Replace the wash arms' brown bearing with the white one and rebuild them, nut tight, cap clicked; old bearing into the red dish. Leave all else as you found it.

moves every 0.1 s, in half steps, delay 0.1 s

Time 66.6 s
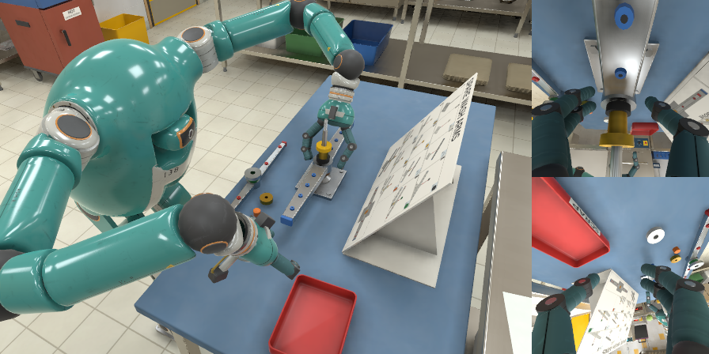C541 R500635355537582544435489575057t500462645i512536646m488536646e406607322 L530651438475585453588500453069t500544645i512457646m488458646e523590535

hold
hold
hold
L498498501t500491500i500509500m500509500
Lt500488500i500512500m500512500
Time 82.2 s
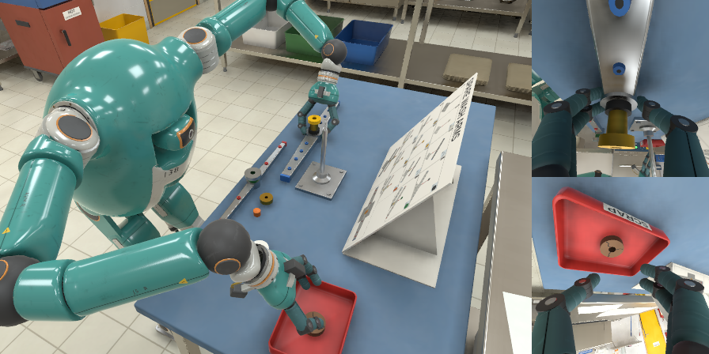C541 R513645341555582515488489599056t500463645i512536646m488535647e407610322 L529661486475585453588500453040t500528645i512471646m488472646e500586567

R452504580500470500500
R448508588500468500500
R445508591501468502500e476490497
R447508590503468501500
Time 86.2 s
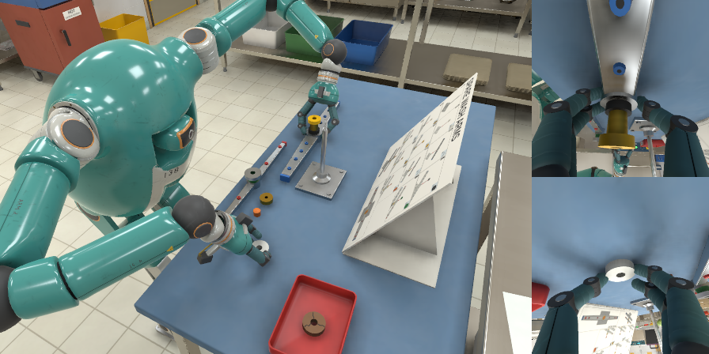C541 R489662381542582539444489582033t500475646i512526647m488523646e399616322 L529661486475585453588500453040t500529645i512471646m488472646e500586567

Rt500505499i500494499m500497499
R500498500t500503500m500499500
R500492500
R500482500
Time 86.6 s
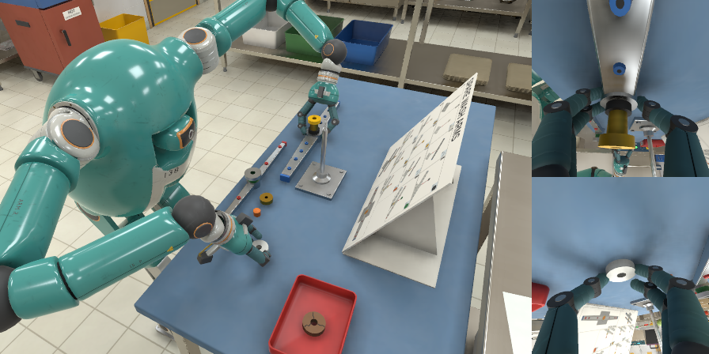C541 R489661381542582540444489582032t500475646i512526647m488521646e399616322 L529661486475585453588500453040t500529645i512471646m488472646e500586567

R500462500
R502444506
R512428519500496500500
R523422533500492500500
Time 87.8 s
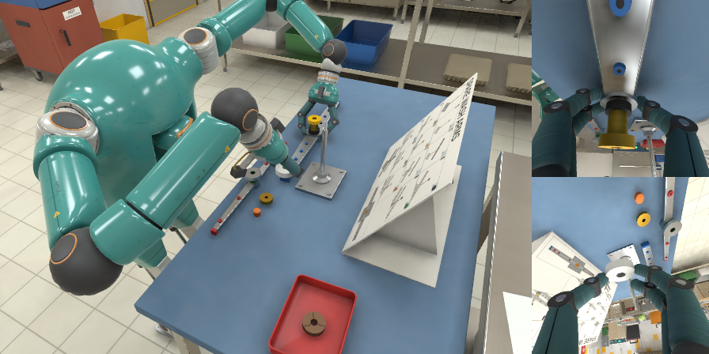C541 R507620406533582547430489570032t500475646i512526647m488521646e440603334 L529661486475585453588500453040t500529645i512471646m488472646e500586567

R546448567501488497500
R549462568501492497500
R549478568
R549488568
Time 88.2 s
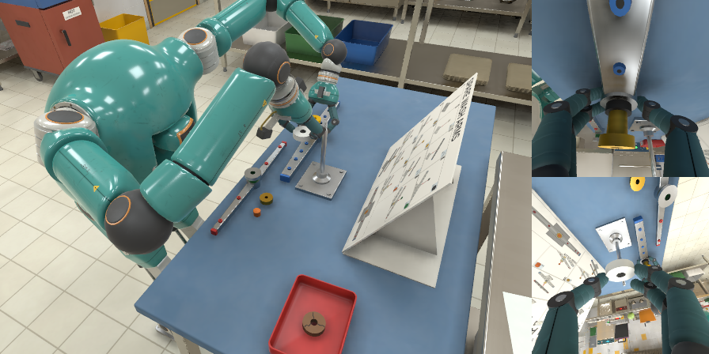C541 R517610420530582549425489565032t500475646i512526647m488521646e455598347 L529661486475585453588500453040t500529645i512471646m488472646e500586567

R548498566
R545506561e540486554
R534508546t500504499m500499500
R522504531t500505499i500494499
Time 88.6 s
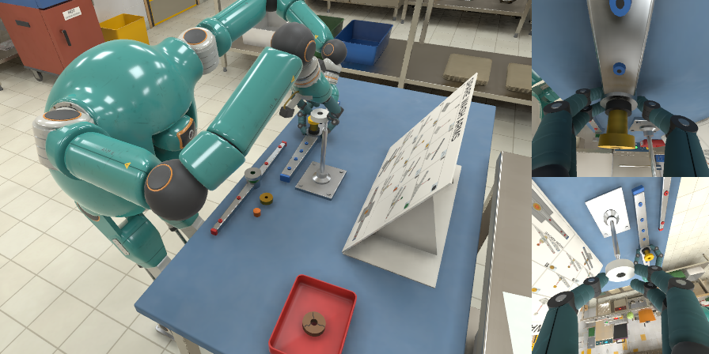C541 R528610435530582549425489565032t500475646i512526647m488521646e463595358 L529661486475585453588500453040t500529645i512471646m488472646e500586567

R511504515t500504499
hold
hold
hold
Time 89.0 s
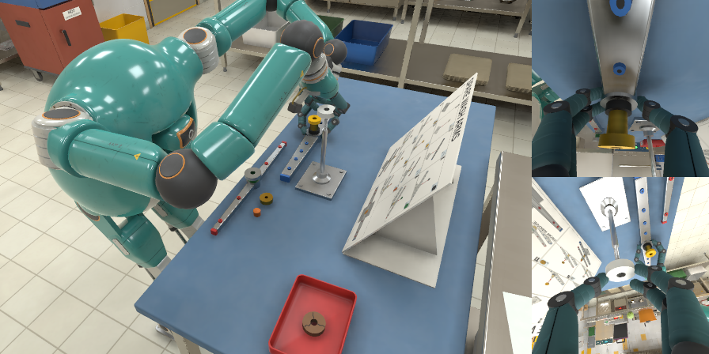C541 R529610437530582549425489565031t500475646i512526647m488521646e465596360 L529661486475585453588500453040t500529645i512471646m488472646e500586567

R499506498
R501514497
R501520497
R499526498
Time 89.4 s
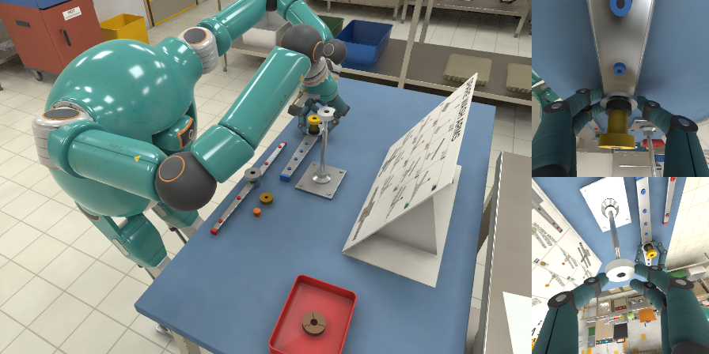C541 R529614437531581549425489565031t500475646i512526647m488521646e464597359 L529661486475585453588500453040t500529645i512471646m488472646e500586567

R499530498
R500530500
R500530500
R500532500
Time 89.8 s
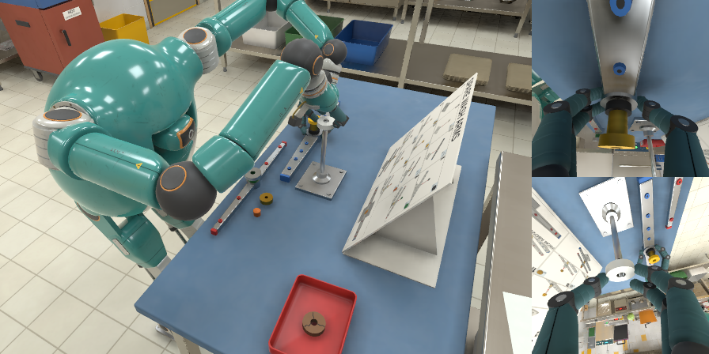C541 R530620437531581549425489565031t500475646i512526647m488521646e464601358 L529661486475585453588500453040t500529645i512471646m488472646e500586567

R500540500
R500550500
R500560500
R499568498498500501500e493532492
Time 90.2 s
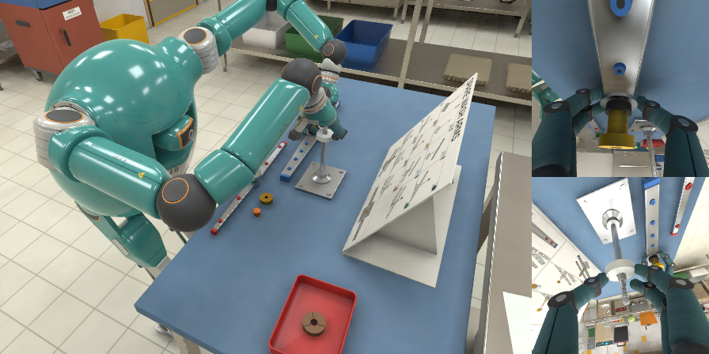C541 R529632437530582549425489565031t500475646i512526647m488521646e463608357 L529661486475585453588500453040t500529645i512471646m488472646e500586567

R500570500e494530494
R500570500
R499566498
R499558498
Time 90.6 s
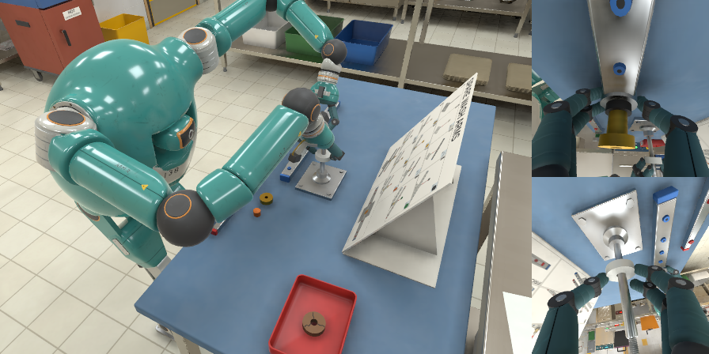C541 R529646437530582549425489565031t500475646i512526647m488521646e462615356 L529661486475585453588500453040t500529645i512471646m488472646e500586567

R500542500
R500528500
R500518500
R500514500
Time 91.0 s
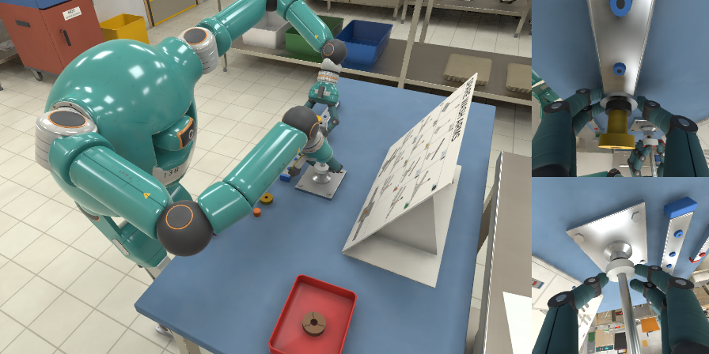C541 R529652437530582549425489565031t500475646i512526647m488521646e461620356 L529661486475585453588500453040t500529645i512471646m488472646e500586567

R500508500
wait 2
Rt500502499i500495499
Rt500501500i500498500
Rt500499500i500501500m500501500
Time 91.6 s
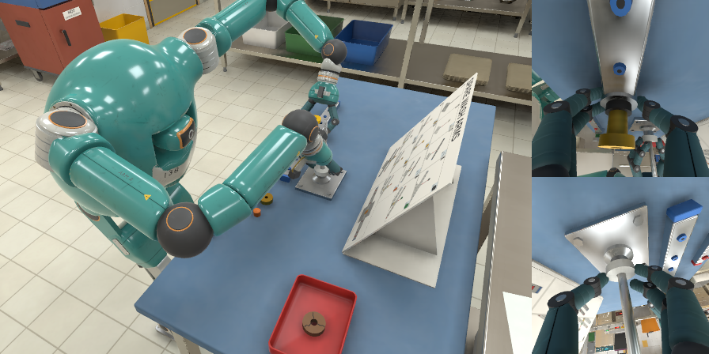C541 R529653437530582549425489565031t500475646i512526647m488521646e461620356 L529661486475585453588500453040t500529645i512471646m488472646e500586567

R499500498500498500500t500498500i500502500m500503500
Rt500497500i500504500m500504500 Lt500471489m500526490
Rt500496500i500504500m500505500
R493500492t500489500i500511500m500513501
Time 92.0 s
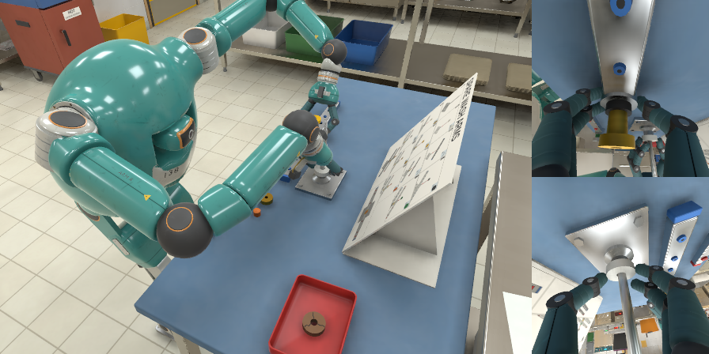C541 R529653437530582549424489564038t500472646i512530647m488524646e460620355 L529661486475585453588500453040t500529645i512472646m488472646e500586567

R484498482i500507500m500512501
R469494470i500505499m500510500
R459490456m500505500 L500496500
R448486443 L500490500
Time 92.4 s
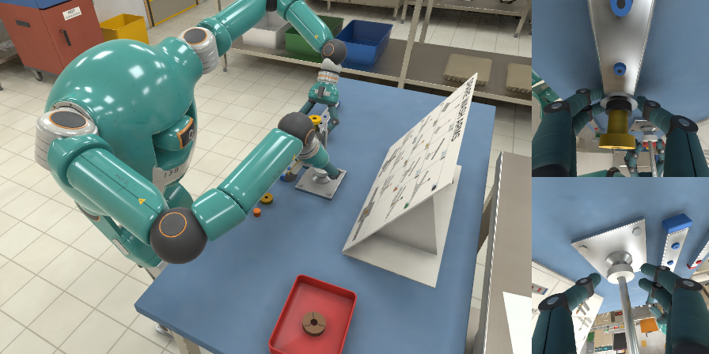C541 R525652432530582549424489564056t500463646i512537647m488535647e455620349 L529661486475585453588500453040t500529645i512472646m488472646e500586567

R442482430 L500478500
R445482419504496499500 L500460500
R451482413508494498500e420492439 L500444500
R458482408508492498500e417490444 L497426497
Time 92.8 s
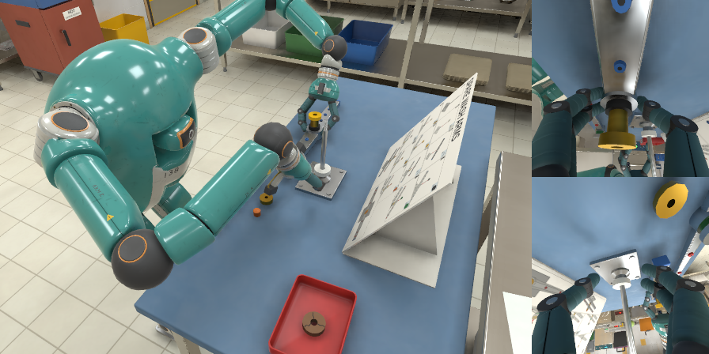C541 R512648413530580552423489563058t500462646i512537646m488537647e440619335 L529654486475585453588500453040t500529645i512472646m488473646e498585568

R463482405510492497500 L495412491
R465482402510492497500 L490410482
R466482400510490497500 L485410471
R467482401510490497500 L477414461
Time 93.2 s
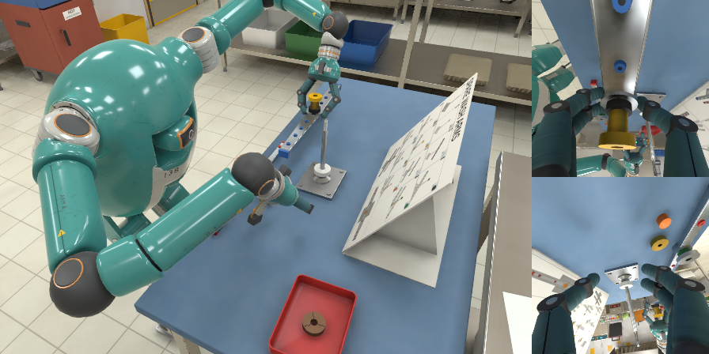C541 R505644395529576558420487558058t500462646i512537646m488537647e422618327 L528638483476585453588500453040t500529645i512472646m488473646e497582569

R467482401509492495500 L474418452
R466482406509492495500e440486483 L473420448
R469484415510492497500 L472422446
R478488438506494498500 L479430442
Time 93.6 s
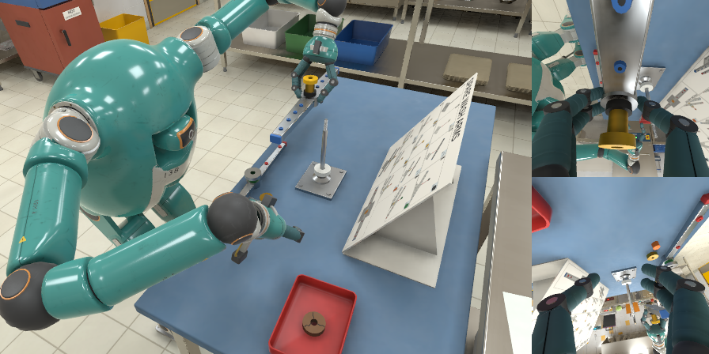C541 R498640372528570565415486551058t500462646i512537646m488537647e409616323 L522618471476585454588500453040t500529645i512472646m488473646e501580563

R487494460504496499500 L490440434e537478451
R496496480 L503456430e540478441
R498500494500500500500 L512472427e541484437
L520490431e539492437
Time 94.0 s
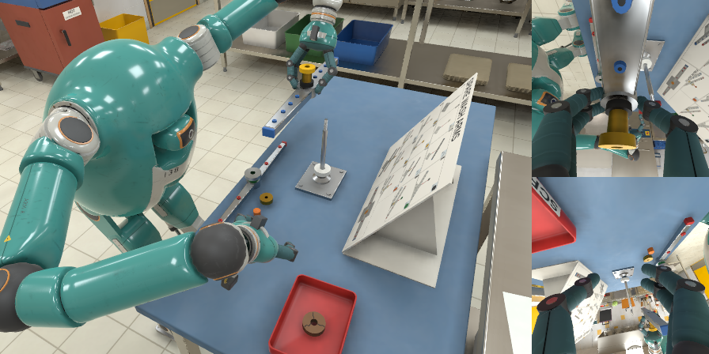C541 R496639367527569567414486549058t500462646i512537646m488537647e407616323 L521610458475585454588500453040t500529645i512472646m488473646e510576551

L525496433e534492437
L530502436e531494438
L529504438
L522504451
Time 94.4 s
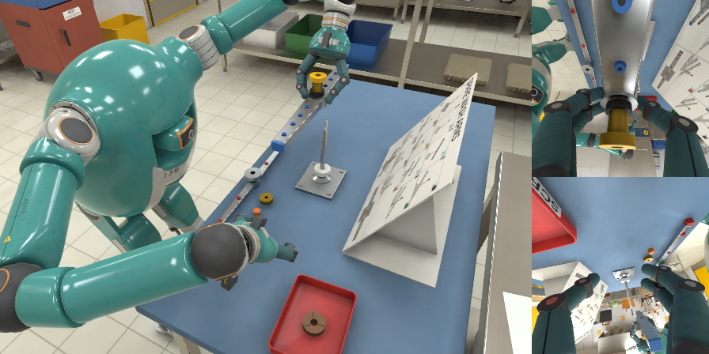C541 R496639367527569567414486550058t500462646i512537646m488537647e407616323 L528610442475585454588500453040t500529645i512472646m488473646e517575538

L516502465
L509500482
hold
hold
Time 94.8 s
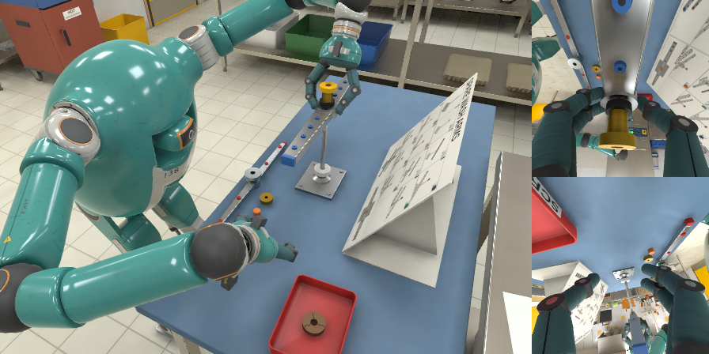C541 R496639367527569567414486550058t500462646i512537646m488537647e407616323 L530610437475585453588500453040t500529645i512472646m488473646e519575533

L499496503
hold
hold
L500502500505500496500
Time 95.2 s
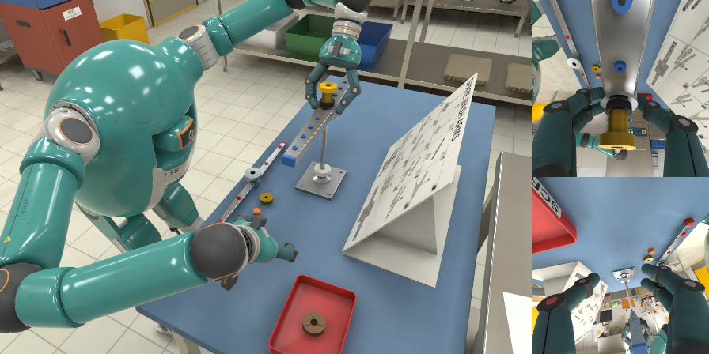C541 R496639367527569567414486550058t500462646i512537646m488537647e407616323 L530610437475585453588500453040t500529645i512472646m488473646e519575533

L500508500507500496500
L500514500506500498500
L500518500504500499500
L500522500
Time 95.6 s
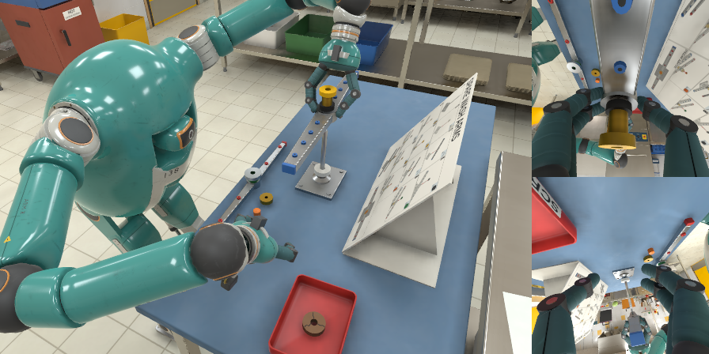C541 R496639367527569567414486550058t500462646i512537646m488537647e407616323 L530614437477587457588500453040t500529645i512472646m488473646e519575532

L500524500
L501524502
L500522500
L500520500
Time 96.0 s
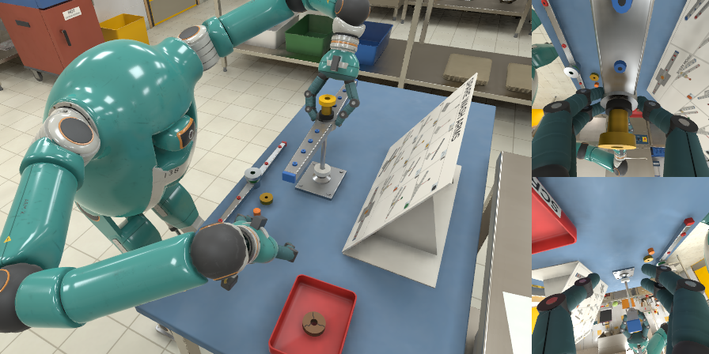C541 R496639367527569567414486550058t500462646i512537646m488537647e407616323 L530620437477587457588500453040t500529645i512472646m488473646e520577532

L498516501
L498508501
hold
hold
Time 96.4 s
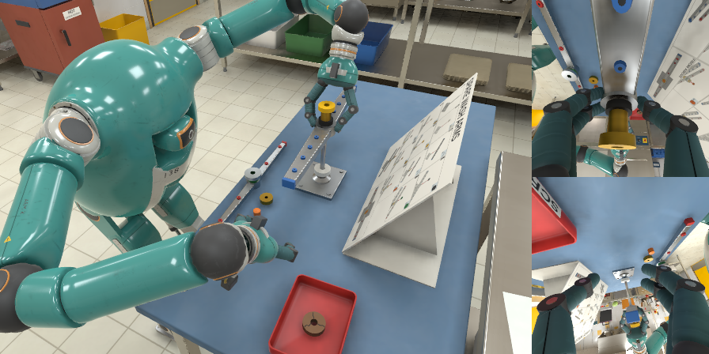C541 R496639367527569567414486550058t500462646i512537646m488537647e407616323 L530622437477587457588500453040t500529645i512472646m488473646e520578533

hold
L501508502
L501520502
L500532500
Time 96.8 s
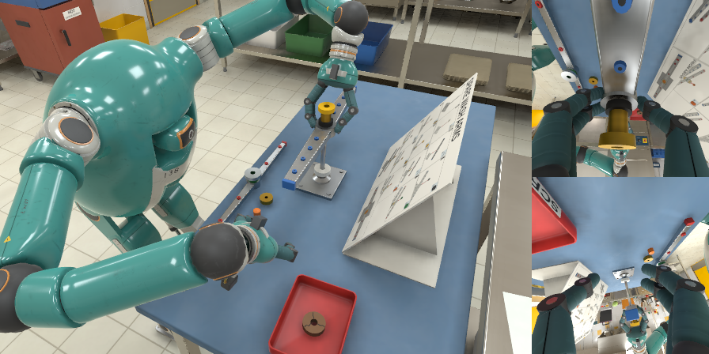C541 R496639367527569567414486550058t500462646i512537646m488537647e407616323 L530625437477587457588500453040t500529645i512472646m488473646e520579533

L500536500
L500542500
L500544500e503510501
L500548500e503510501
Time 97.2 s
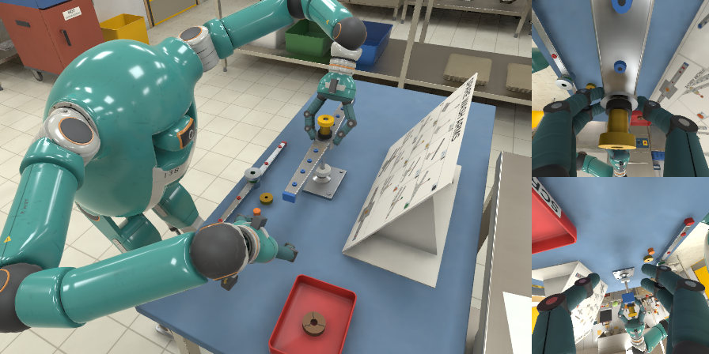C541 R496639367527569567414486550058t500462646i512537646m488537647e407616323 L530635437477587457588500453040t500529645i512472646m488473646e521582533

L499550503
L499550503
L500546500
L500534500
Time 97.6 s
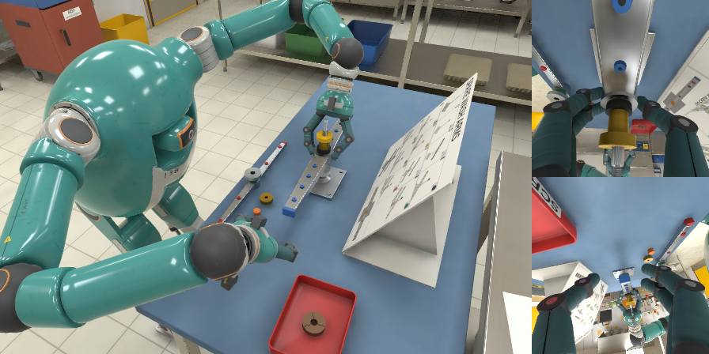C541 R496639367527569567414486550058t500462646i512537646m488537647e407616323 L530645437477587457588500453040t500529645i512472646m488473646e522586533

L498522501
L500512500
L501510502
L501506502
